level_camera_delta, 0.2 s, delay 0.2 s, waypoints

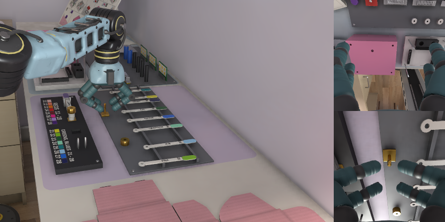R -121 411 840, 0 100 -1, 94 0 33, 20, tips 19 -18 109, 19 18 109, -19 18 109, -19 -18 109. L -259 192 1292, 0 100 0, 38 0 -92, 112, tips 19 66 131, 19 -66 131, -19 -66 131, -19 66 131. Base. Camera 1216, 3 43 90, 100 -8 0

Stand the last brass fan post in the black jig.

R501519500500501500499t500500501i500500500m500500501r500500500 L500500500 B500500500
